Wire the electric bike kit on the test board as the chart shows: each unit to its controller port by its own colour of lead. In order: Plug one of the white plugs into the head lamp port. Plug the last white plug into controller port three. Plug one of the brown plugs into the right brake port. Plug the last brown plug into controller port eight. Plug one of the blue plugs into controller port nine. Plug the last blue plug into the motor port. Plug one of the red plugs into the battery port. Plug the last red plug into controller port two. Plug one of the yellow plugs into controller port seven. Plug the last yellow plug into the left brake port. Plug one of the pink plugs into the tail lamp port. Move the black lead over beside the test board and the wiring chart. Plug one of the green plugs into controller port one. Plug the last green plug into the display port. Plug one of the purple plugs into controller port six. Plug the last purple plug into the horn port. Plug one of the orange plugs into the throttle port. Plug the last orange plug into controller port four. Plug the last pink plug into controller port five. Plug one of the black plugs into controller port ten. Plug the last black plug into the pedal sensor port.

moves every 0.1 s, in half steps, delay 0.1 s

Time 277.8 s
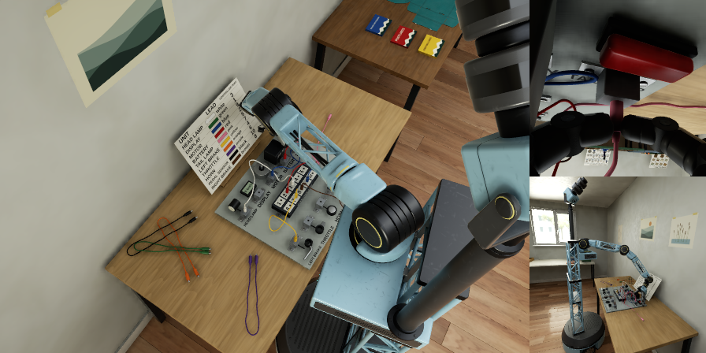C558 R537895550572568484522500598005t500484658i530595676m500512661r470595676e508766482

Rt500512493m500480487
Rt500504498m500492496
Rt500499500m500500501
Rm500501500
Rt500499500
Rt500498500m500502500
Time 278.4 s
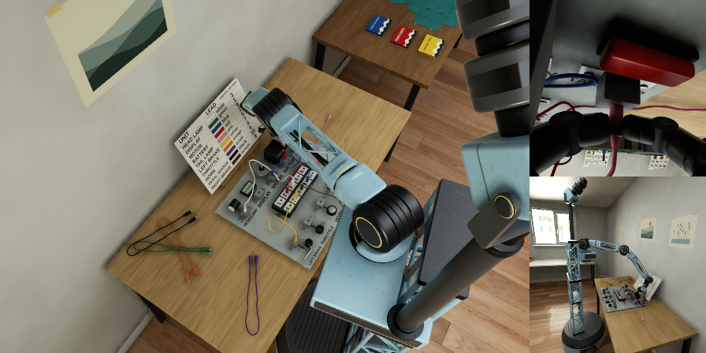C558 R537896550571568484521501598006t500483658i530595676m500512662r470595676e508767482

Rt500496500m500504500
R498502499501502498500t500492500i500510495m500508499r500510495
R498502499t500489500i500519490m500509499r500519489
Rt500490500i500520488m500506499r500520488
Rt500492500i500515490r500518488
Ri500510491r500513491
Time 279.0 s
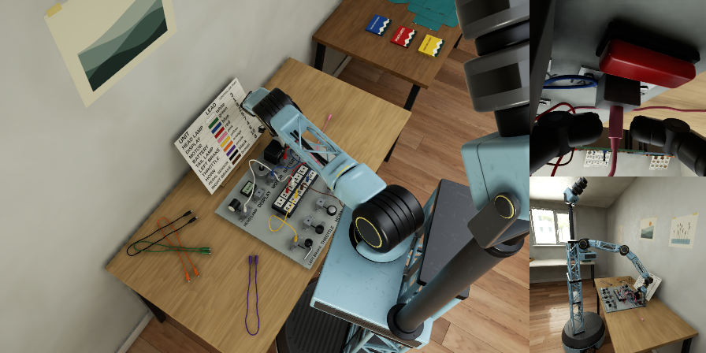C558 R537897550571568483522501598025t500473658i530613667m500521661r470611667e508767482

R498498499t500498500i500510491r500508494
R490486502i500508493r500504496
R479468505500502500500t500501500i500508492
R469442504496504507500t500503501i500505496r500501499
R463422501491506518500i500505496r500503497
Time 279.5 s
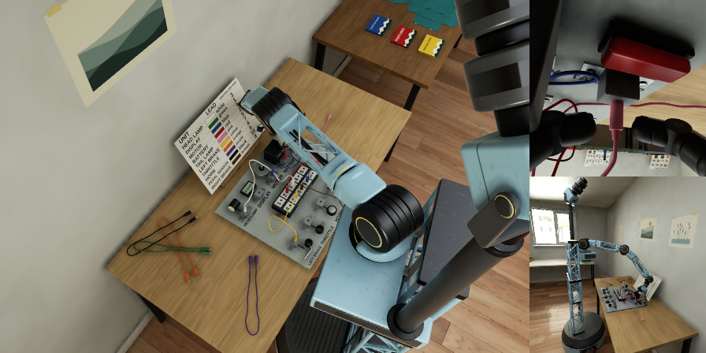C558 R535894550571568483522501598029t500470658i530621660m500522660r470621660e507765482

R471412499486512531500t500504500r500503497
R481412493483516541500t500504500i500502498r500505496e550380533
R487410491480522546500
R486404488479526552500i500502498r500505496
R485402485478530556500
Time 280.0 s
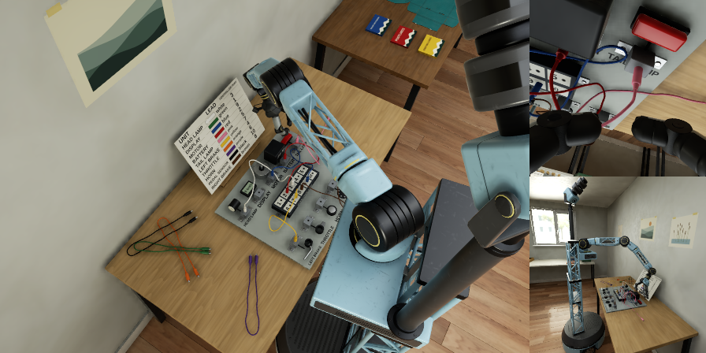C558 R527872548546583468530519594025t500474658i530623659m500522660r470622659e516737487

R484402483479536557500
R475416474486542553500
R455436456496548547500
R433466438507552535500
R418496423516552522500
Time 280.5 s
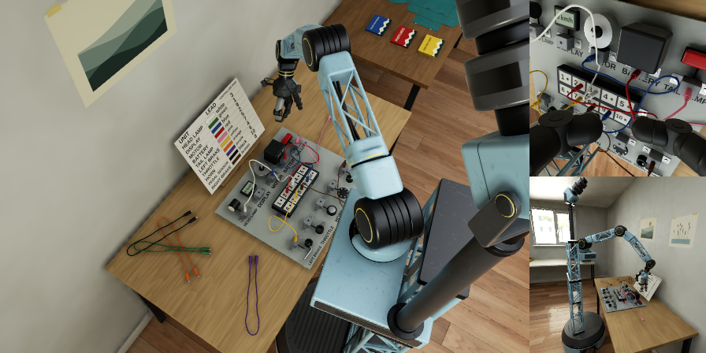C558 R519850541491588453542546578024t500475658i530623659m500522660r470625657e544709493

R410516417521552511500
R408522416521550507500
R413522421522546505500
R418520423522544500500
R418516423522542500500
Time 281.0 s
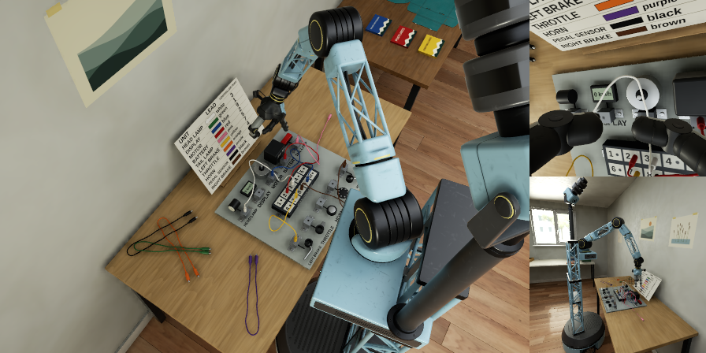C558 R495853522466592480569539561024t500475658i530623659m500522660r470625657e545690484

R419514426521540499500
R428512431520538497500
R426510430521536495500e495512506
R417510425521538495500e470522502
R410512421521538495500
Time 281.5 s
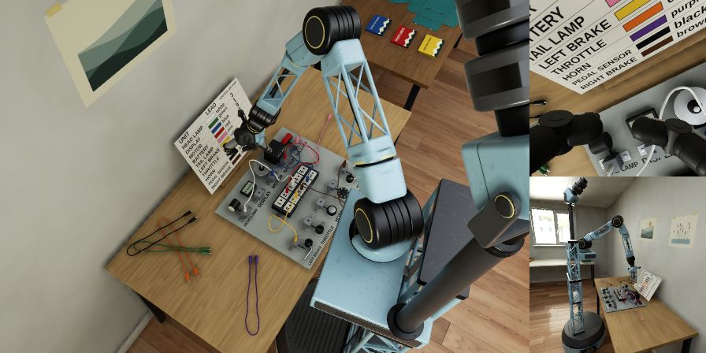C558 R474857504467594510588527539024t500475658i530623659m500522660r470625657e541686481

R412512422522538493500e409534480
R416512427521538491500e406542478
R419512431519536490500e414562487
R419514431519534490500e407564479
R419514431517534489500e389558453
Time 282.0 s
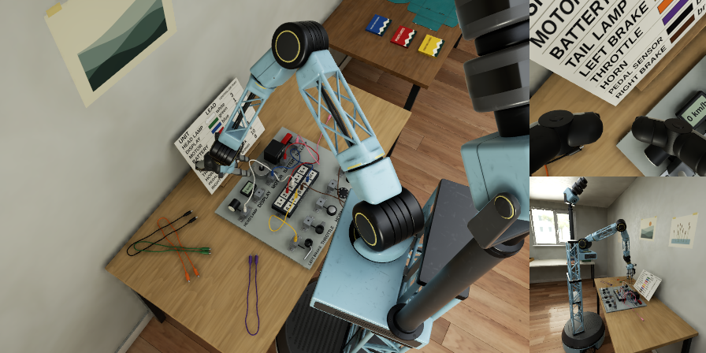C558 R451859486481592536598516511024t500475658i530623659m500522660r470625657e521696477

R416514427518534487500e379556434
R415514426516534486500
R418530432517536484500
R423550440516538482500
R436568446515536481500
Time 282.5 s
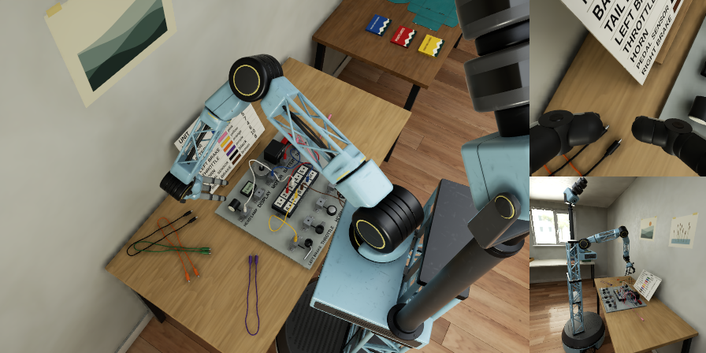C558 R430864469506586551598504481024t500475658i530623659m500522660r470625657e491713461

R452578462514530482500
R467582472513526484500
R471578478509524487500
R473574479506522488500
R477570483506520488500
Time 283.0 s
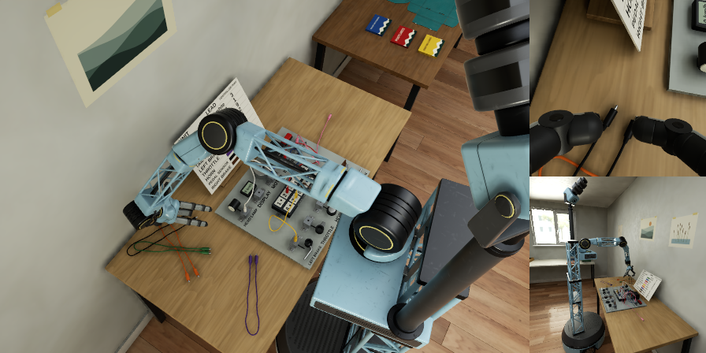C558 R418883459536577554588492453024t500475658i530623659m500522660r470625657e470746443

R482558486506516489500
R487542491504512493500
R493520496
hold
hold
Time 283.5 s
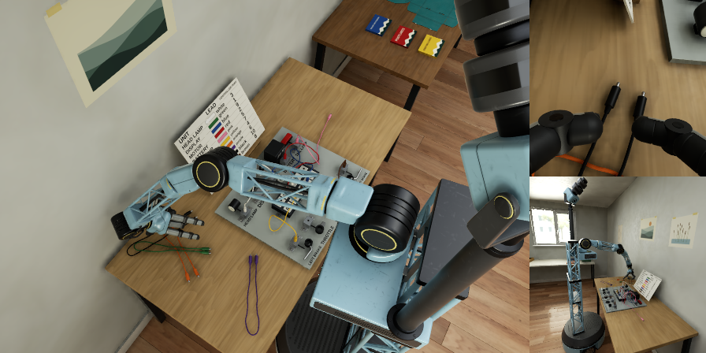C558 R413897455550571550580486441024t500475658i530623659m500522660r470625657e465770430

hold
R508512511
R517524523
R524536533
R523540534502498501500
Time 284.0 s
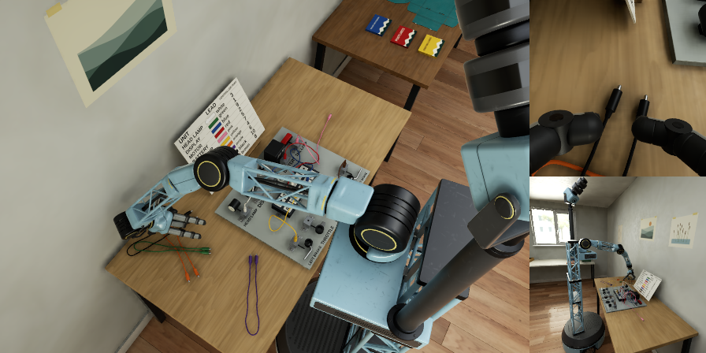C558 R415899458549571550580486442024t500475658i530623659m500522660r470625657e466771431

R516538522
R509530509
R503524504
R502520501
R500510500
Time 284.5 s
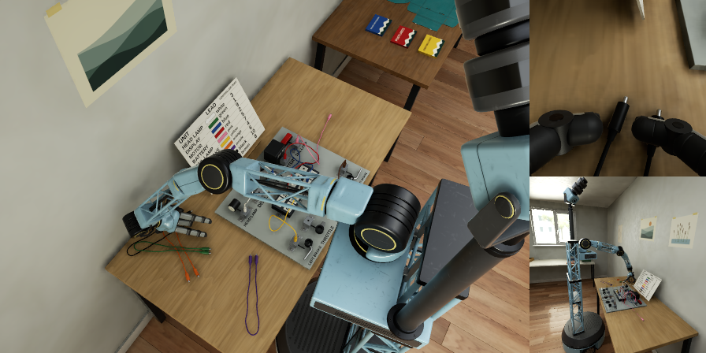C558 R419908463548571551580487442024t500475658i530623659m500522660r470625657e468778432

hold
hold
Rt500501500i500502498m500498500
Rt500504500m500495500
hold
